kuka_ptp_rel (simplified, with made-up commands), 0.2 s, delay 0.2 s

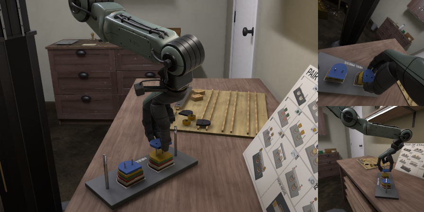R joints 30 38 41 13 -110 -159, 530 -232 87, 7 -3 -100, -62 78 -7, 43, tips 20 24 149, 31 87 150, 8 85 151, -13 51 67. Torso joints 826. Base. Camera 737 -925 452, -27 90 -35, 96 28 -2

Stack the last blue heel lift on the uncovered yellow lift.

PTP_REL {A1 -0.13, A2 -0.27, A3 -0.08, A4 -0.19, A5 0.28, A6 -0.43}
GRIP(28.3)
